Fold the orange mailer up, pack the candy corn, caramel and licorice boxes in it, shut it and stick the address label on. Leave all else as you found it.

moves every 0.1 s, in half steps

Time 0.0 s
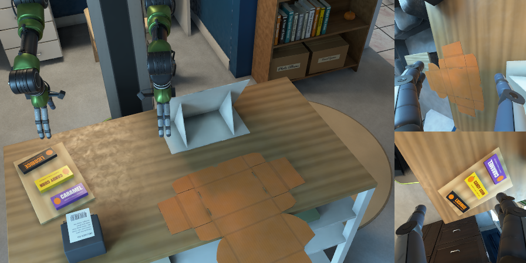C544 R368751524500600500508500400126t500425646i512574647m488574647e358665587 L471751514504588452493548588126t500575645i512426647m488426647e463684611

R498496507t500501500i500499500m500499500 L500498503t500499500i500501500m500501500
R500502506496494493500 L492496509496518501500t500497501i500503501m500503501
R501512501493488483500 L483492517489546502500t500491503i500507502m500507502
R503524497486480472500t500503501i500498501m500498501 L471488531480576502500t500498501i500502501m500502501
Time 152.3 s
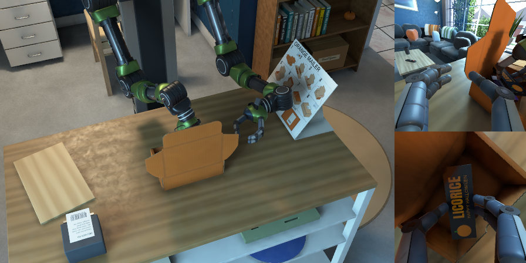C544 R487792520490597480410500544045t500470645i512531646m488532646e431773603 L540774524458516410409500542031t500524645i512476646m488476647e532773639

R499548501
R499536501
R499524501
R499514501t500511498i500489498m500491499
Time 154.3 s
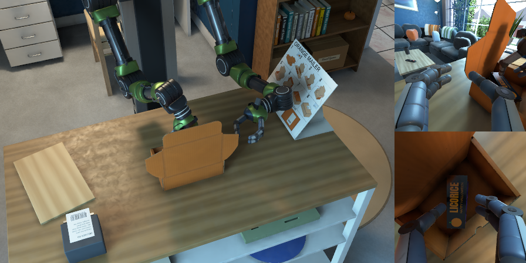C544 R483787519489597478403495526053t500465645i512535646m488535646e430772601 L540774524458516410409500542031t500524645i512476646m488476647e532773639

R399474464497400505500t500508499i500493499m500494500 L497498500
R387480453488392489500t500501500i500499500m500500501
R381482447480390475500t500505500i500496500m500496500
R385484442470396460500t500501501m500497500
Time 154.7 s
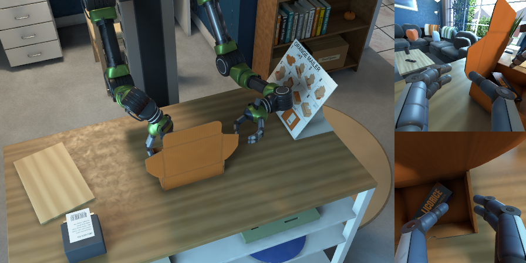C544 R465783511511595471407500464045t500470645i512531646m488532646e419772594 L540774524458516410409500542031t500524645i512476646m488476647e532773639

R392482438461404447500t500503500 L499498501
R404478430450418435500t500508498i500494499m500493499
R418474426441432427500t500503500i500496500m500495500 L500498500
R432472426433446421500t500500501i500499500m500499500
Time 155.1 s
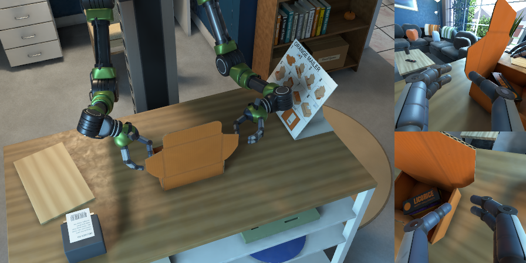C544 R450780499560571463437513424035t500475644i512526646m488526646e404770589 L540774524458516410409500542031t500524645i512476646m488476647e532773639

R448470432427456420500t500503500i500497500m500497500
R464470444429466426500t500501501i500498501m500498501
R477474459437476435500t500503499i500498500m500497500
R489482478459486456500t500509497i500493498m500492498
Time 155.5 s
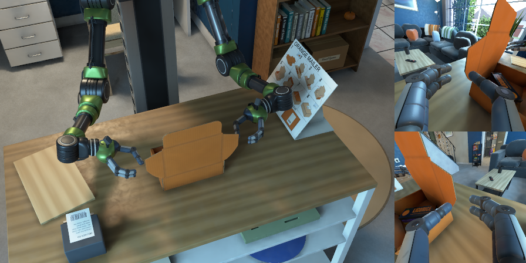C544 R445774489588523459457503410030t500477645i512524646m488524646e395766583 L540774524458516410409500542031t500524645i512476646m488476647e532773639

Rt500499500i500499500m500499500
Rm500502501
Rt500495502
hold
hold
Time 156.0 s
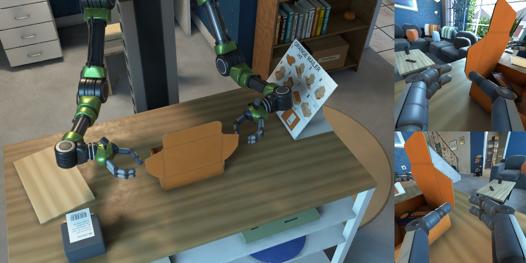C544 R445774488590516459459500409031t500475645i512524646m488524647e394764582 L540774524458516410409500542031t500524645i512476646m488476647e532773639

hold
R501498501
R503498503
hold
R503498503
hold
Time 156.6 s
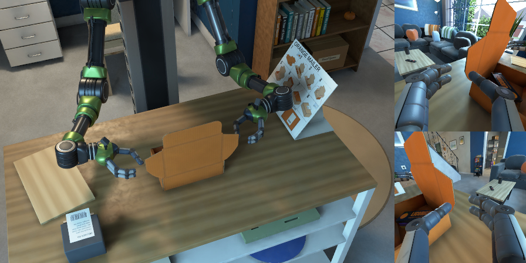C544 R445774488590516459459500409031t500475645i512524646m488524647e394764582 L540774524458516410409500542031t500524645i512476646m488476647e532773639

hold
hold
R525498504t500502500i500499500m500498500 L478498487t500498500i500501500m500502500
R549498507t500508498i500495499m500493498 L458498473t500492498i500505499m500506499
R563498511t500505500i500496500m500495500 L447498467t500496500i500504500m500505500
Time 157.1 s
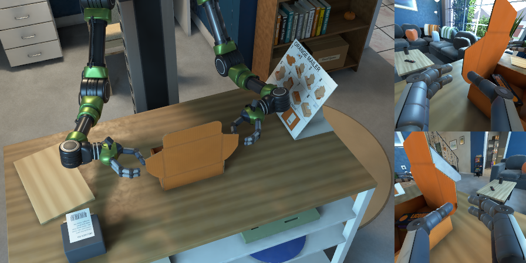C544 R450774489590516459459500409024t500480645i512521646m488520646e396765582 L536774521458516410409500542024t500520645i512478646m488480646e531773638

R560498514t500504500i500496500m500495500 L449498473t500496500i500504500m500504500
R543498518t500502501i500497501m500497501 L460498485t500498501i500503501m500503501
R526496520t500501500i500500501m500499500 L469498498i500504500m500503500
Rt500506498i500495499m500495498 Lt500497499i500502499m500503499
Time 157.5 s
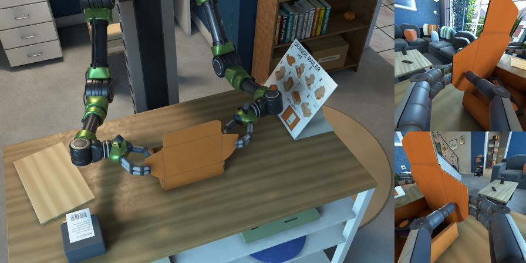C544 R457773491590516459459500409019t500482645i512519647m488517647e399767584 L529774518458516410409500542018t500517645i512482646m488483647e528773637

R504498510t500513495i500490496m500489496 Lt500491497i500507498m500508498
Rt500515494i500488496m500487496 Lt500486495i500510497m500511496
Rt500507497i500494498m500493498 Lt500491496i500507498m500508497
Rt500509496i500493498m500489496 Lt500490495i500508497m500510496
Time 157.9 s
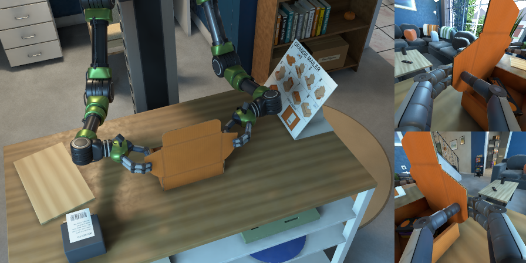C544 R457774492590516459459500409002t500491642i512510644m488512645e400767585 L529774518458516410409500542003t500509642i512490644m488488645e528774637

Rt500510495i500492497m500488495 Lt500489494i500508496m500513494
Rt500512495i500491497m500486495 Lt500488494i500509496m500514494
Rt500512495 Lt500488495m500513495
Ri500491497 Li500508497
